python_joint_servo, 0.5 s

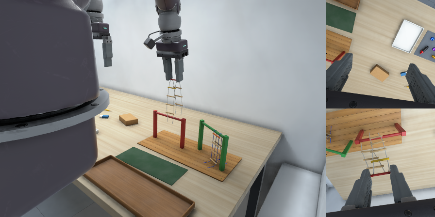R joints -15 51 11 57 -6 50 29, 625 -56 254, 21 -3 -98, 18 98 1, 34. L joints -1 31 7 91 0 50 1, 503 182 299, 0 0 -100, 0 100 0, 94. Torso joints 769. Camera -18 -352 371, 84 44 -31, 47 -88 2
right.servo_j([-0.264, 0.897, 0.185, 0.995, -0.111, 0.872, 0.513])
right.gripper.move(0.034)
left.servo_j([-0.017, 0.549, 0.125, 1.589, 0.001, 0.876, 0.017])
left.gripper.move(0.094)
torso.move(0.769)

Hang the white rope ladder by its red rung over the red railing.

right.servo_j([-0.265, 0.939, 0.212, 0.991, -0.119, 0.811, 0.525])
right.gripper.move(0.029)
left.servo_j([-0.016, 0.549, 0.125, 1.589, 0.001, 0.877, 0.016])
